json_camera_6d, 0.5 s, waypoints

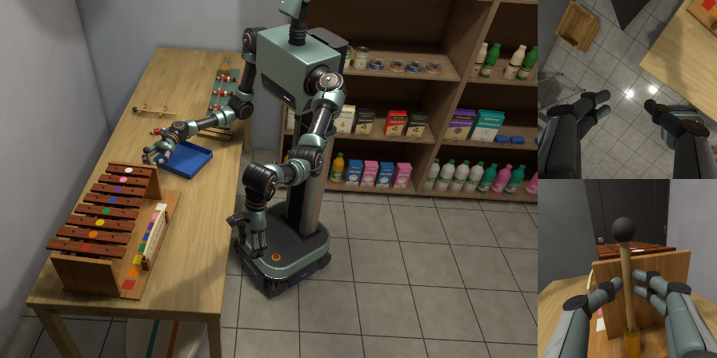R -470 -65 1661, -34 61 -72, -94 -25 24, 12, tips 0 -14 146, 12 15 147, -12 15 146. L -59 197 1196, -15 84 51, -52 -51 69, 46, tips 0 32 145, 12 -31 146, -12 -31 146. Base. Camera 1260, 5 -74 -67
{"right": {"position": [-0.470, -0.065, 1.661], "rotation": [0.034, -0.755, -0.654, -0.939, -0.249, 0.238], "gripper": 0.012, "thumb": [0.000, -0.014, 0.146], "index": [0.012, 0.015, 0.147], "middle": [-0.012, 0.015, 0.146]}, "left": {"position": [-0.059, 0.197, 1.196], "rotation": [-0.843, 0.161, -0.514, -0.516, -0.512, 0.687], "gripper": 0.046, "thumb": [0.000, 0.032, 0.145], "index": [0.012, -0.031, 0.146], "middle": [-0.012, -0.031, 0.146]}, "base": [0.000, 0.000, 0.000]}

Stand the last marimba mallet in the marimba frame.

{"right": {"position": [-0.470, -0.065, 1.661], "rotation": [0.034, -0.755, -0.655, -0.939, -0.249, 0.238], "gripper": 0.021, "thumb": [0.000, -0.019, 0.146], "index": [0.012, 0.018, 0.147], "middle": [-0.012, 0.018, 0.146]}, "left": {"position": [-0.059, 0.197, 1.196], "rotation": [-0.843, 0.161, -0.514, -0.516, -0.511, 0.688], "gripper": 0.045, "thumb": [0.000, 0.031, 0.145], "index": [0.012, -0.030, 0.146], "middle": [-0.012, -0.031, 0.146]}, "base": [0.000, 0.000, 0.000]}
